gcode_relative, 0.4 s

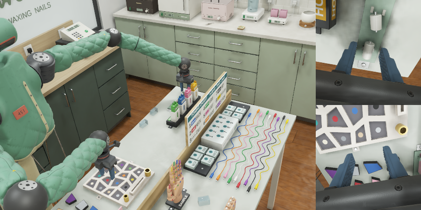R 513 -22 149, 0 0 -100, 98 -21 0, 50. L 626 934 25, 0 0 -100, -97 23 0, 40. Base. Camera 1163 -902 1246, -31 76 -57, 94 32 -9

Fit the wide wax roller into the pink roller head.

T2 G91 G1 X0.9 Y0.0 Z-0.3 A0.0 B0.0 C0.0 S9.1
